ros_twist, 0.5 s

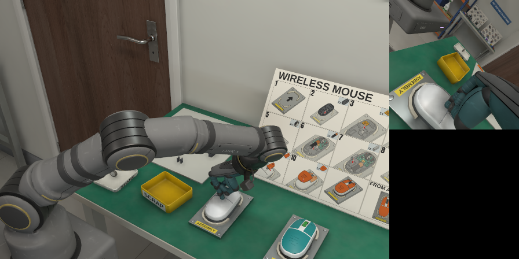R 402 -237 54, 0 0 -100, -2 100 0, 0, tips 17 37 68, 15 36 103, 5 36 63. Base. Camera -257 -627 756, 68 48 -55, 56 -83 -2

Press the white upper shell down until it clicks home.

twist: {linear: {x: 0.001, y: -0.002, z: 0.058}, angular: {x: 0.00, y: 0.00, z: 0.00}}
gripper: {position: 0.000}
thumb: {thumb_x: 0.000, thumb_y: 0.000, thumb_z: 0.000}
index: {index_x: -0.001, index_y: 0.007, index_z: 0.002}
middle: {middle_x: 0.000, middle_y: 0.000, middle_z: 0.000}
cmd_vel: {linear: {x: 0.000, y: 0.000}, angular: {z: 0.000}}
